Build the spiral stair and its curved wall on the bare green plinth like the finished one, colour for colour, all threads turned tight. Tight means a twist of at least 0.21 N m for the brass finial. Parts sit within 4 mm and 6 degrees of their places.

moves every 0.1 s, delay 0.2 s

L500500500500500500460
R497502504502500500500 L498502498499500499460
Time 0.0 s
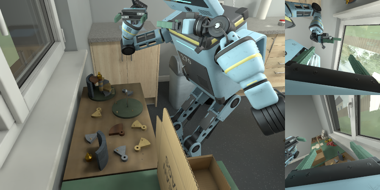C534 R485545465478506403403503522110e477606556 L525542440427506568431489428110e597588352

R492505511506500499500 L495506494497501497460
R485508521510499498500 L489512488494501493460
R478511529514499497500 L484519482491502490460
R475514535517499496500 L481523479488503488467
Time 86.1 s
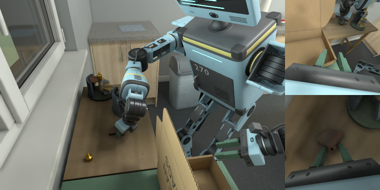C534 R476656402467590528565500576044e496592463 L563625351424558531538500593036e680586343

R500500500500500500460
R500500500500500500460
R500500500500500500460
R500500500500500500470
hold
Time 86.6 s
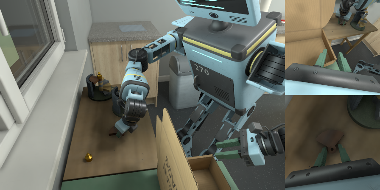C534 R476656402467590528565500576026e496592462 L563625351424558531538500593036e680586343

hold
R500499500
R500496500
R500490501
R501481503500498500500
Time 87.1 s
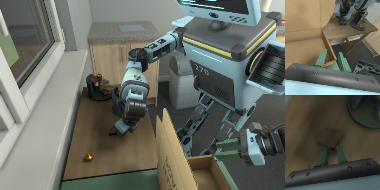C534 R476656402467590528565500576026e496592463 L563625351424558531538500593036e680586343

R501473507500495500500
R502468513501490500500
R503466518501486500500
R504465521500483500500e481472530
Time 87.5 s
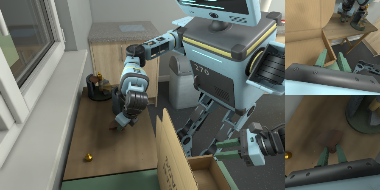C534 R477645405465590525558500581026e491586468 L563625351424558531538500593036e680586343

R504466523500482499500e483466532
R504466524500482499500
R505468524500482500500
R505474524500481500500
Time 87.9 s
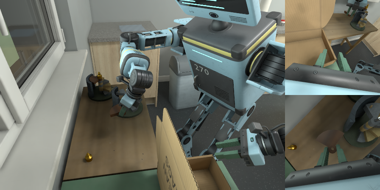C534 R479630415459590515534500594026e483573482 L563625351424558531538500593036e680586343

R505481523500481499500
R505489523501482499500
R505496523500482500500
R505499523500481500500
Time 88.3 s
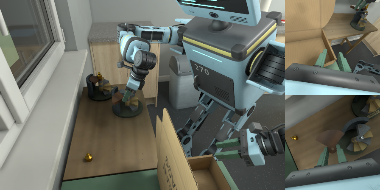C534 R481621425457590503506500600026e479568497 L563625351424558531538500593036e680586343

R506499523500482500500
R506499522500483500500
R505500520500484500500e500498532
R503500514500489500500
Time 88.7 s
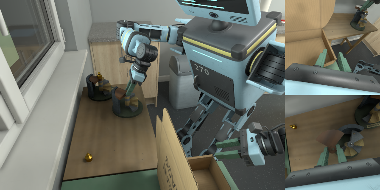C534 R483621435457590491479500598026e477569512 L563625351424558531538500593036e680586343

R502500509500494499500
R501500504500497499500
R501500502500498500500
hold
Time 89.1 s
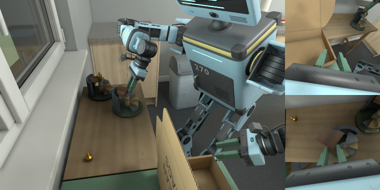C534 R484621440459590486467500594026e478568520 L563625351424558531538500593036e680586343

hold
hold
R497501505
R495502511
R492503518500500501500
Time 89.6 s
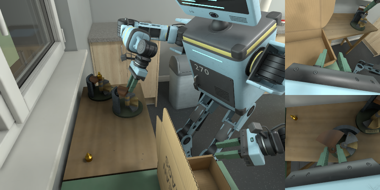C534 R484621440459590485466500594026e478568521 L563625351424558531538500593036e680586343

R491504522
R493506518
R495507512501500501500
R498508505
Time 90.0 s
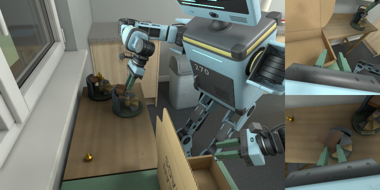C534 R480623449458590485466500594026e479570530 L563625351424558531538500593036e680586343

R499509501
R500512500
R500514500e499504501
R500514500e499503501
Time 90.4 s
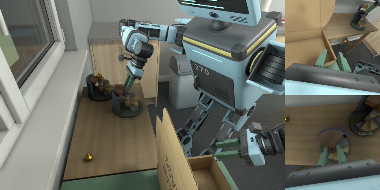C534 R480627450458590486466499594026e479573531 L563625351424558531538500593036e680586343

R500511500
R501507500
R500504500
R500502500
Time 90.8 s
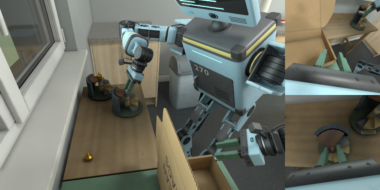C534 R480632450458589486466499594026e479574531 L563625351424558531538500593036e681586343

hold
R500501500
hold
hold
